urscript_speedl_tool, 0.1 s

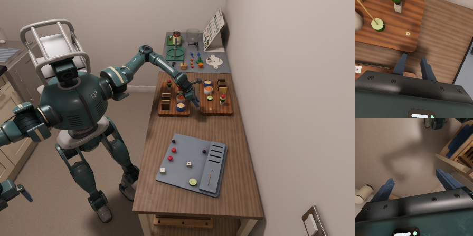R -580 778 332, 0 100 0, 72 0 70, 110. L 130 909 1071, 51 86 -2, -4 0 -100, 37. Base. Camera 1011, 0 70 72, 100 0 0

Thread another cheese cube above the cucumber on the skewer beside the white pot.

speedl(in_tool([0.000, 0.000, 0.000, 0.00, 0.00, 0.00]), a=5) # right
rq_move(0) # right
speedl(in_tool([-0.035, 0.220, -0.043, 0.00, 0.00, 0.00]), a=5) # left
rq_move(170) # left
set_base([0.000, 0.000, 0.00])
